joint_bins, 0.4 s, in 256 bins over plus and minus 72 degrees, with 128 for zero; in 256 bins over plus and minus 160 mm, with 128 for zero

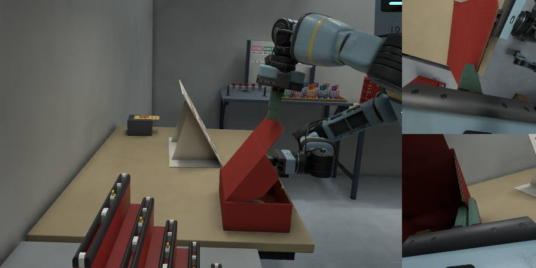R joints 86 32 -83 117 -34 -86 90, 591 -117 113, 100 -7 2, -7 -100 -3, 2. L joints 147 8 -94 71 107 -94 -27, 566 8 275, 14 0 -99, -99 1 -14, 0. Torso joints 338. Base. Camera 790 1085 484, -4 -97 -24, -100 3 4

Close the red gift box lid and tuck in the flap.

128 128 128 128 128 128 128 1 126 130 128 135 126 131 130 35 128 128 128 128
